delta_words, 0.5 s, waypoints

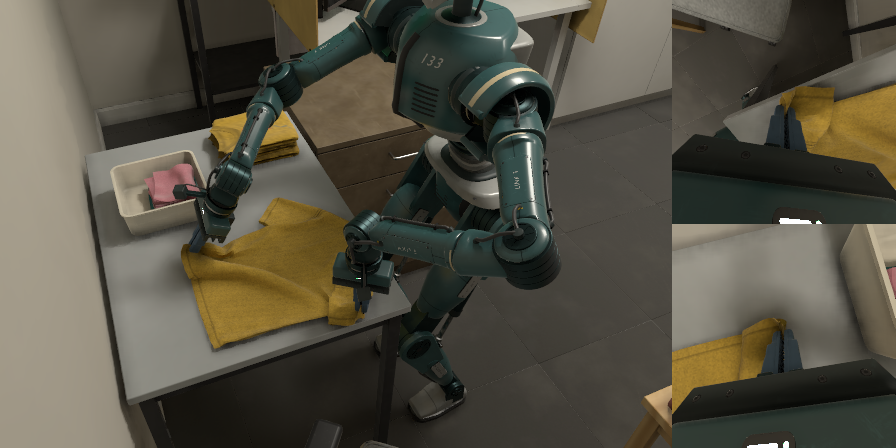R -314 939 944, -51 86 -6, -32 -13 94, 3. L 51 950 784, 0 100 1, -97 0 25, 3. Base. Camera 988, 0 68 73, 100 0 0

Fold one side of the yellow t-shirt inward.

R left 19 down 19 away 34 tipnear 5 ccw 3 tipright 6 close 2 L right 3 near 7 close 1 B500500500
